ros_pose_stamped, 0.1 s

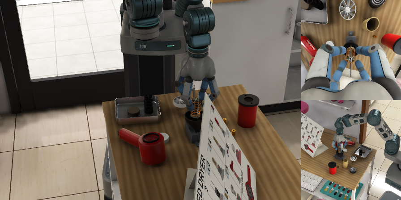R 635 161 131, 0 -1 -100, 54 84 0, 45, tips 0 -32 158, 32 0 157, 0 32 158, -32 0 158. Base. Camera 1844 56 901, -84 -2 -53, -1 100 -3
pose: {position: {x: 0.6350, y: 0.1608, z: 0.1310}, orientation: {x: 0.283, y: 0.959, z: -0.002, w: 0.003}}
gripper: {position: 0.0446}
thumb: {thumb_x: 0.0000, thumb_y: -0.0318, thumb_z: 0.1577}
index: {index_x: 0.0317, index_y: 0.0000, index_z: 0.1575}
middle: {middle_x: 0.0000, middle_y: 0.0318, middle_z: 0.1576}
ring: {ring_x: -0.0318, ring_y: 0.0000, ring_z: 0.1578}
base: {forward: 0.0000, left: 0.0000, turn_left: 0.000}

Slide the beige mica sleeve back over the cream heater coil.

pose: {position: {x: 0.6351, y: 0.1609, z: 0.1379}, orientation: {x: 0.283, y: 0.959, z: -0.002, w: 0.003}}
thumb: {thumb_x: 0.0000, thumb_y: -0.0317, thumb_z: 0.1578}
index: {index_x: 0.0325, index_y: 0.0000, index_z: 0.1575}
middle: {middle_x: 0.0000, middle_y: 0.0320, middle_z: 0.1576}
ring: {ring_x: -0.0320, ring_y: 0.0000, ring_z: 0.1577}
